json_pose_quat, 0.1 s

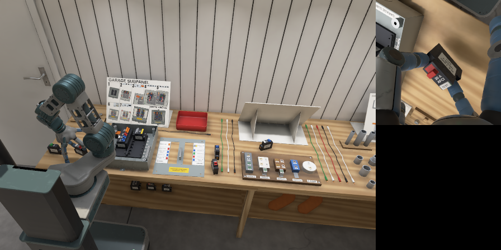R 315 127 907, 19 -26 -95, 32 93 -19, 48, tips 0 -33 157, 103 0 153, 0 33 157, -105 0 152. Base. Camera -621 -589 1939, 76 9 -65, 13 -99 1
{"arm": {"position": [0.315, 0.127, 0.907], "rotation": [0.117, 0.149, 0.975, -0.116], "gripper": 0.048, "thumb": [0.000, -0.033, 0.157], "index": [0.103, 0.000, 0.153], "middle": [0.000, 0.033, 0.157], "ring": [-0.105, 0.000, 0.152]}, "base": [0.000, 0.000, 0.000]}

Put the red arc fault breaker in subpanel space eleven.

{"arm": {"position": [0.317, 0.123, 0.927], "rotation": [0.118, 0.144, 0.976, -0.116], "gripper": 0.033, "thumb": [0.000, -0.015, 0.150], "index": [0.099, 0.000, 0.156], "middle": [0.000, 0.008, 0.146], "ring": [-0.100, 0.000, 0.154]}}
